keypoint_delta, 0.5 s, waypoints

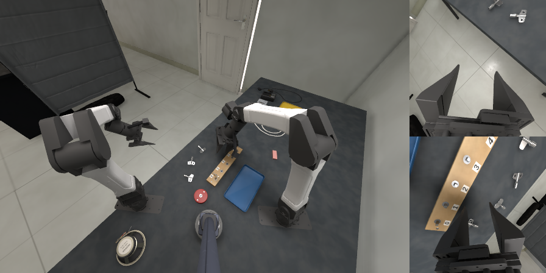R 86 578 389, -37 93 1, -92 -37 -12, 48. L -251 529 448, 53 79 30, -6 39 -92, 75. Camera 641, 0 76 65, 100 0 0

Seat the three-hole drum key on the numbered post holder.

R521520509471472596486487541 L500500500
